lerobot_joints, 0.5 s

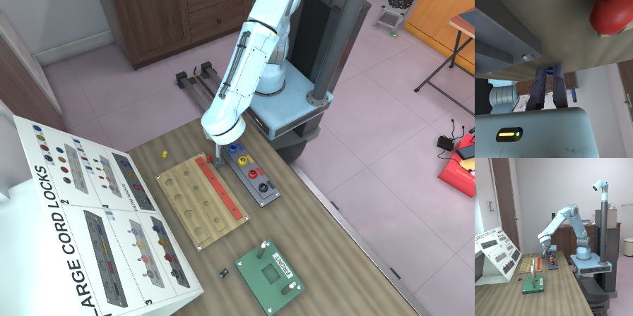R joints -51 31 -18 101 -40 88 117, 439 210 16, -10 -54 -84, 98 -20 1, 13. Torso joints 277. Base. Camera 682 671 695, -32 -43 -85, -83 55 4
{"j1.pos": -50.7, "j2.pos": 31.2, "j3.pos": -17.6, "j4.pos": 100.7, "j5.pos": -40.2, "j6.pos": 87.9, "j7.pos": 116.5, "grip.pos": 17, "t1.pos": 277.3, "forward.pos": 0.0, "left.pos": 0.0, "turn_left.pos": 0.0}

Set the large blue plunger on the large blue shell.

{"j1.pos": -50.6, "j2.pos": 30.2, "j3.pos": -17.6, "j4.pos": 100.3, "j5.pos": -40.4, "j6.pos": 88.8, "j7.pos": 115.7, "grip.pos": 10, "t1.pos": 277.3, "forward.pos": 0.0, "left.pos": 0.0, "turn_left.pos": 0.0}
